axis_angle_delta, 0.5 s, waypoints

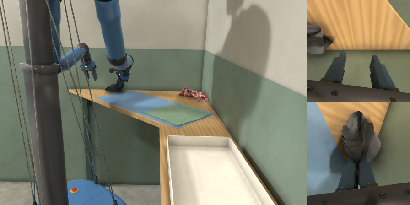R 530 220 855, 14 55 -82, 21 80 57, 10. L 409 368 901, 38 18 -91, -43 90 0, 47. Base. Camera -634 -1099 1241, 73 62 -28, 65 -76 2

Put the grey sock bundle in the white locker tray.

right position: 0.2 4.1 11.9; rotation: -0.28 -0.91 -0.31 8.7; gripper: 0.6
left position: 0.0 0.0 0.0
base: 0.0 0.0 0.0
